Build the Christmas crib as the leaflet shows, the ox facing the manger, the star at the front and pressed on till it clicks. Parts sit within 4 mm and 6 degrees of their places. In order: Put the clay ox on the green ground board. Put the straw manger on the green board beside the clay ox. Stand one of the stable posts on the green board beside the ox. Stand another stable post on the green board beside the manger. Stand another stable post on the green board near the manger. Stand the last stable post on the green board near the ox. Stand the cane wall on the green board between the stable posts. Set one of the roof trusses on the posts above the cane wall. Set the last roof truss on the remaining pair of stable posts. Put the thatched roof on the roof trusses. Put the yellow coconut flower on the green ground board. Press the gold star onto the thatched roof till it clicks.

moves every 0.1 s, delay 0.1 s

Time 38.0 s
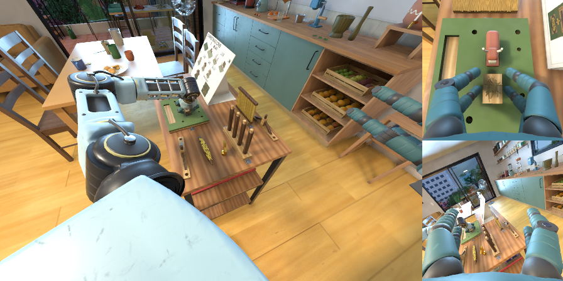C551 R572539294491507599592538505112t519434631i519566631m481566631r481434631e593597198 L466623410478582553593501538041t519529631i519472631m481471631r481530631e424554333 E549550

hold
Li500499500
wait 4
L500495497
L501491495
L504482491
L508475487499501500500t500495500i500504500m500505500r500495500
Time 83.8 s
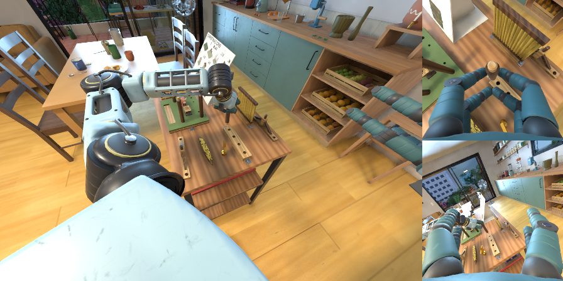C551 R572539295491507599592538505112t519434631i519566631m481566631r481434631e593597198 L515595381520582553594500465014t518515631i519485631m481493627r481506627e429555337 E549550

L474484554501492499500
L473484555501491499500
L473486555501491500500
L472489555501492500500
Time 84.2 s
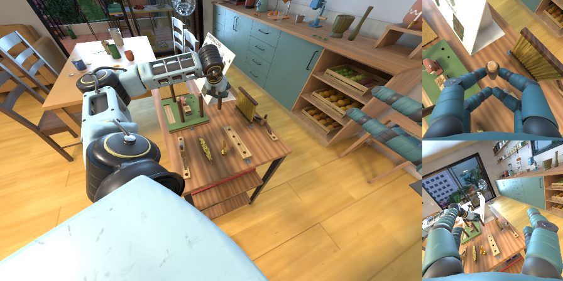C551 R572539294491507599592538505112t519434631i519566631m481566631r481434631e593597198 L507591398516582555596499473014t518515631i519485631m481493627r481506627e429554337 E549550

L470492554501492500500
L467494553501492500500
L463495550501491500500
L460497545502491500500
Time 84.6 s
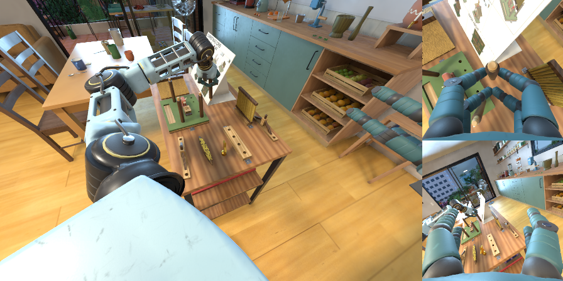C551 R572539294491507599592538505112t519434631i519566631m481566631r481434631e593597198 L496588418511582556598499483014t518515631i519485631m481493627r481506627e432555338 E549550

L455502540502491501500
L453509534502492501500
L453516528501492501500
L457520523501493500500
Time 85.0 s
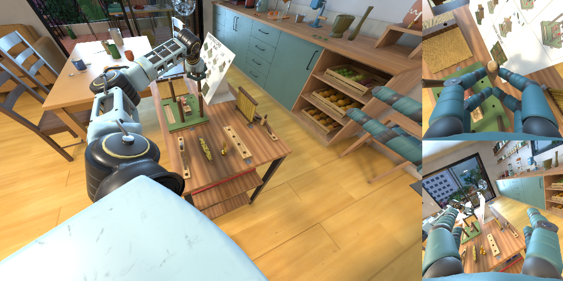C551 R572539294491507599592538505112t519434631i519566631m481566631r481434631e593597198 L478591434504582557600499494014t518515631i519485631m481493627r481506627e434556339 E549550

L467520516501495500500
L478518510501496500500
L489513504
L496508501
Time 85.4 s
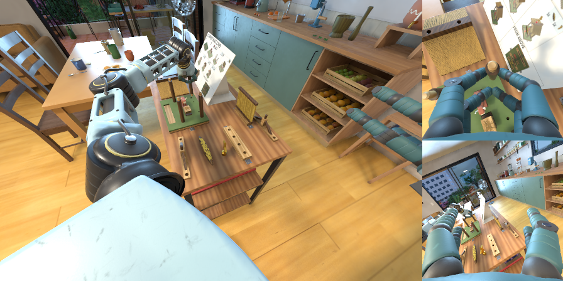C551 R572539294491507599592538505112t519434631i519566631m481566631r481434631e593597197 L469598439501582557600499500014t518515631i519485631m481493627r481506627e433557339 E549550

L499504499
hold
hold
hold
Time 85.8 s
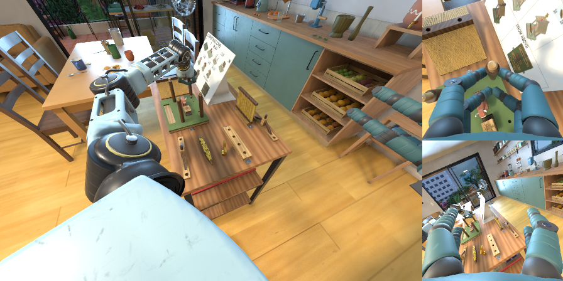C551 R572539294491507599592538505112t519434631i519566631m481566631r481434631e593597197 L468599439501582558600499500014t518515631i519485631m481493627r481506627e433557339 E549550

hold
L500500498500500501500
L501503498500500502500
L501505498
L500505498
L499505498
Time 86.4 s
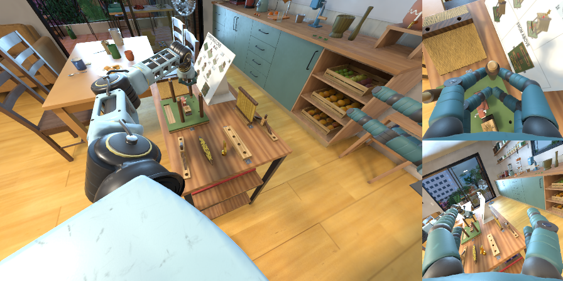C551 R572539294491507599592538505112t519434631i519566631m481566631r481434631e593597197 L469601439500582557600501500014t518515631i519485631m481493627r481506627e434558339 E549550

L499505498
L500505498
L500505498
L500505499
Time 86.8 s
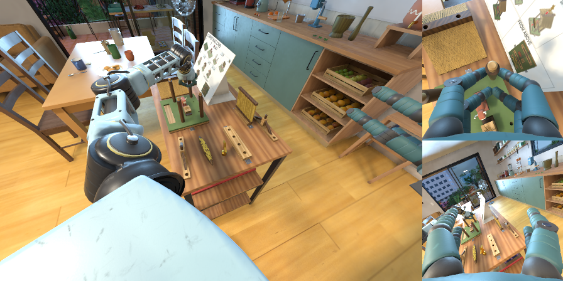C551 R572539294491507599592538505112t519434631i519566631m481566631r481434631e593597197 L469603439499582557600501500014t518515631i519485631m481493627r481506627e434558339 E549550

L500505499
hold
hold
hold
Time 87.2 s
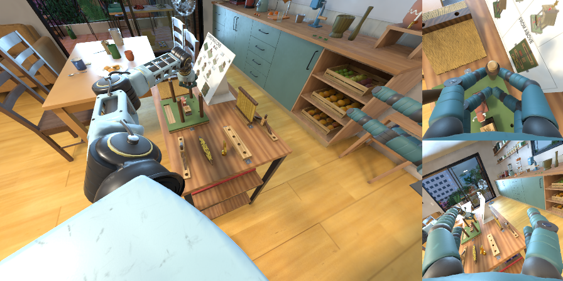C551 R572539294491507599592538505112t519434631i519566631m481566631r481434631e593597197 L469605439499582558600501500014t518515631i519485631m481493627r481506627e434559339 E549550

Lt500495499i500509497m500502499r500498499
Lt500499500i500501500m500501500r500501500
Lt500502500i500498500m500498500r500502500
Lt500504499i500496499m500496500r500504500
Lt500507499i500494499m500491501r500509501
Lt500506500i500494500m500489503r500511503
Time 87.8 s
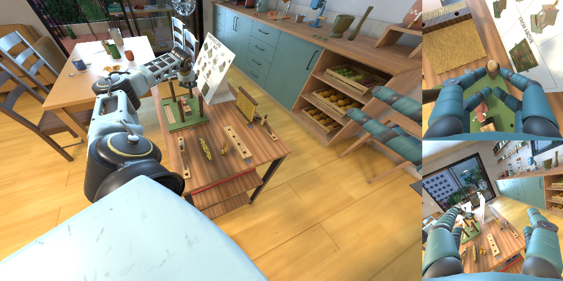C551 R572539294491507599592538505112t519434631i519566631m481566631r481434631e593597198 L469605439499582558600501500020t518518630i519482631m481491627r481509627e434559339 E549550

Lt500503501i500496500m500490503r500511503
Lm500492502
Lm500495501r500505501
Lm500497501r500503501
